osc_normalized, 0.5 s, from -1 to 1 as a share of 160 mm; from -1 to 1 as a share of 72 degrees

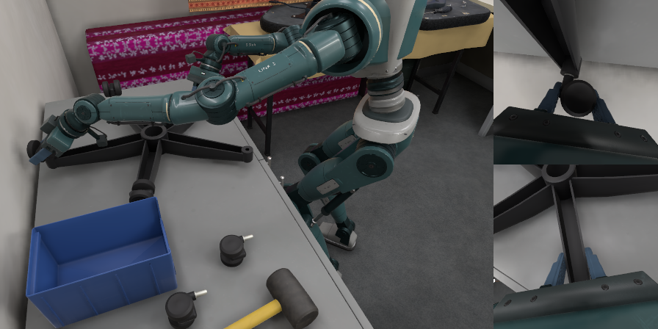R 459 247 823, 6 62 -78, 100 -9 0, 35. L 654 660 864, 69 39 -60, -51 86 -3, 52. Base. Camera -140 1033 1436, 35 -66 -66, -88 -47 0

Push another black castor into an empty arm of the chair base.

[0.000, -0.006, 0.039, 0.002, -0.003, 0.002, -0.10, 0.001, -0.003, -0.001, 0.002, 0.001, 0.004, -0.28, 0.000, 0.000, 0.000]
